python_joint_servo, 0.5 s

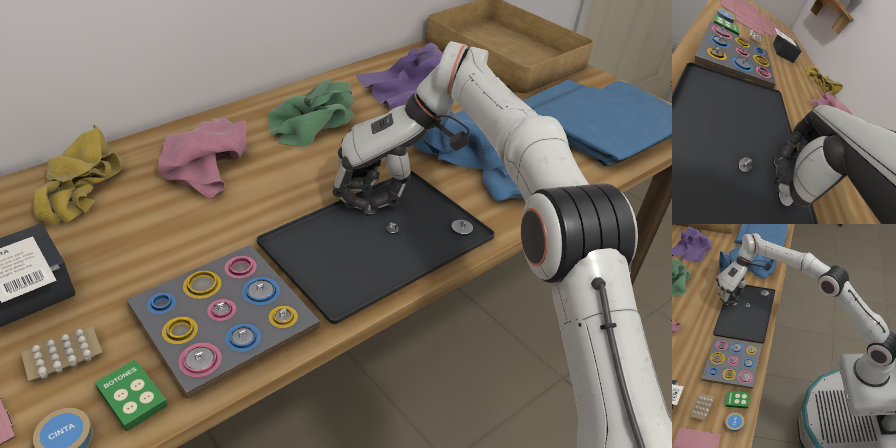R joints 39 50 49 10 95 -118, 692 -339 790, 1 1 -100, 72 69 1, 0, tips 24 55 156, 26 78 158, 9 62 105, -14 57 94, -30 56 85. Torso joints 284. Camera 138 383 1529, 50 -57 -65, -74 -67 2
arm.servo_j([0.687, 0.871, 0.849, 0.171, 1.654, -2.065])
arm.gripper.move(0.000)
arm.move_thumb(0.024, 0.055, 0.156)
arm.move_index(0.026, 0.078, 0.158)
arm.move_middle(0.009, 0.062, 0.105)
arm.move_ring(-0.014, 0.057, 0.094)
arm.move_little(-0.030, 0.056, 0.085)
torso.move(0.284)

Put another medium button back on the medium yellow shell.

arm.servo_j([0.687, 0.868, 0.831, 0.160, 1.673, -2.056])
arm.move_thumb(0.025, 0.058, 0.153)
arm.move_index(0.027, 0.074, 0.155)
arm.move_middle(0.009, 0.061, 0.097)
arm.move_ring(-0.014, 0.057, 0.086)
arm.move_little(-0.029, 0.057, 0.078)
